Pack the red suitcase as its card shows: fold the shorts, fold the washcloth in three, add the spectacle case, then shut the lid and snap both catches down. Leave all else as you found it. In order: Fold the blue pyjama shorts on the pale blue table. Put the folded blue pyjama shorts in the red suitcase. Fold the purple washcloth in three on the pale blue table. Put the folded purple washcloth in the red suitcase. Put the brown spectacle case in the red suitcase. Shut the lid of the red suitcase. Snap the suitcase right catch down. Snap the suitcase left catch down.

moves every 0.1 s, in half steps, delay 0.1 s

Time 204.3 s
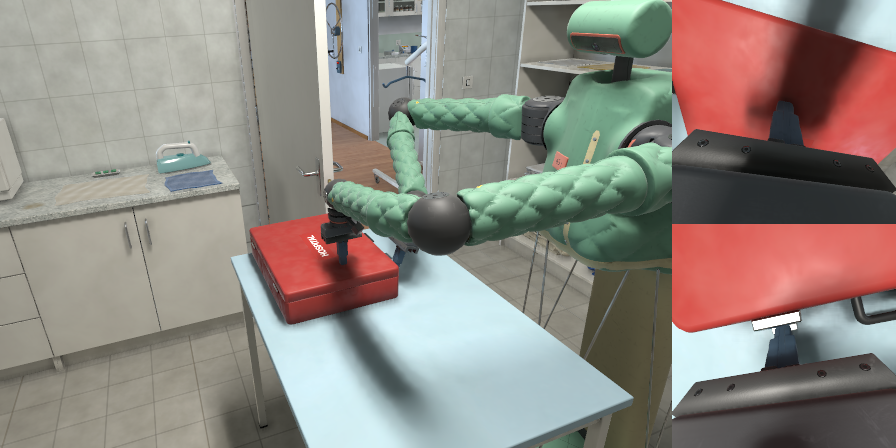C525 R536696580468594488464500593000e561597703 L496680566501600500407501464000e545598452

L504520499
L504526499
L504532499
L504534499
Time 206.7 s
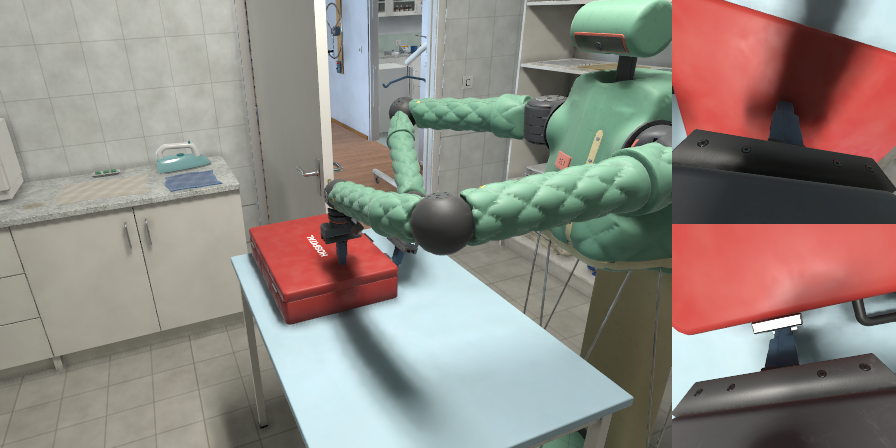C525 R535696579470595488464500593000e560597702 L496680566500600500407500464000e545599453

hold
R485496493
R483498492
R481498492
R481498492
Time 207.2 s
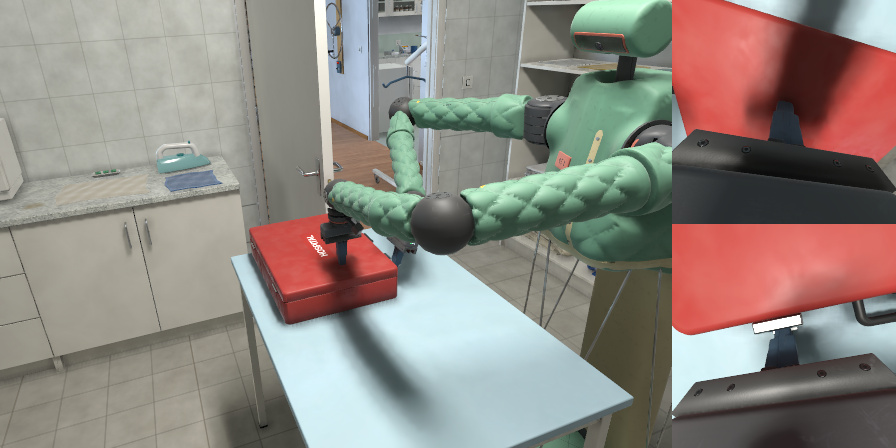C525 R535696579471595489464500593000e560597701 L496680566500600500407500464000e545599453

R481496492
R481496492
hold
hold
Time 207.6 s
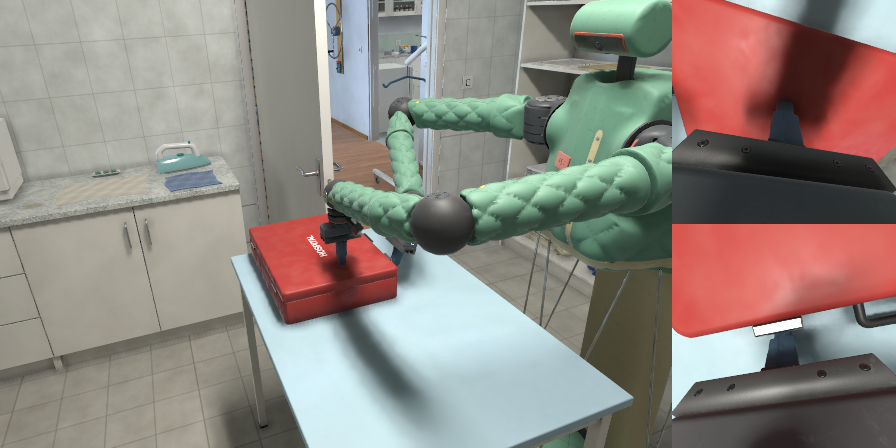C525 R534696579471595489464500593000e559597701 L495680565500600500407500464000e545598453

R493496496 L510526500
R504492503498500508500 L510514500501498496510
R518488510496500509500 L510494500503498496508
R535482519496500507512 L513476498502498498519
R537472528500500502500 L517460487504500501500
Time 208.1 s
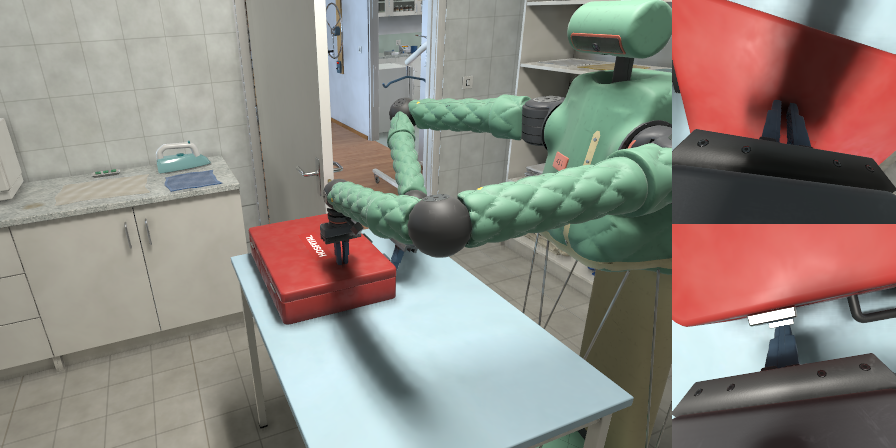C525 R536695581468594487464500593000e562598703 L496680565501600501407501464010e545599452

R530466531503500495524e531476529 L529452477507500504524
R519462535504500491500e533472527 L542460464509500504500
R510460539504500489512e537472528 L553470450507500504513e522492433
R503460544504500489500 L563476441508500502500e525492428
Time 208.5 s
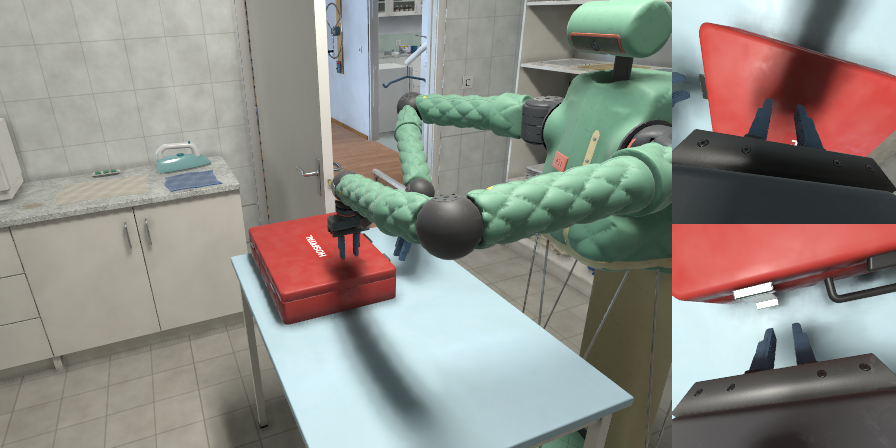C525 R540689587470595488464500593024e570594710 L501672561499600505407501464031e548595442

R501460547504500491511e547480530 L568478438508500502513
R500458549504500491500 L570482437508500502500
R502456547504500491511 L570482439508500502509
R505464546504500491500 L569488443510500502500
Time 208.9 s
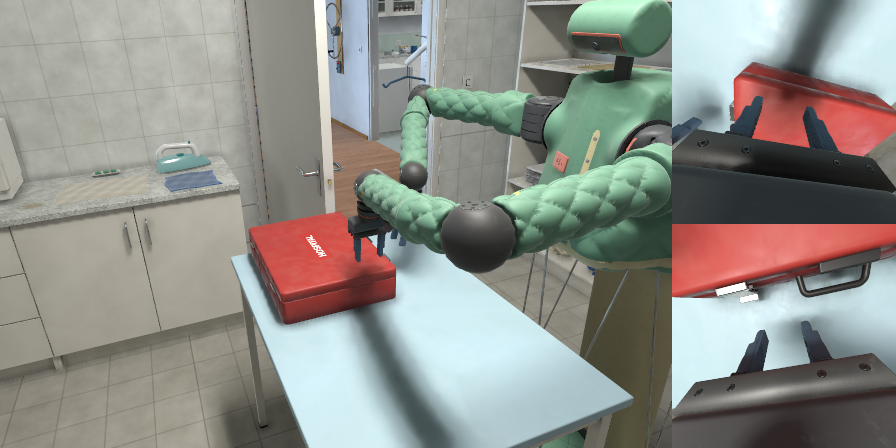C525 R541679598479597491464500593056e582589719 L517667547496599511407501464066e555592424

R505464546504500491511 L561484449509500504509
R505464546504500491500 L559486451509500504500
R505464546504500493510 L559488451510500502509
R505464546504500493500 L561488451512500502500
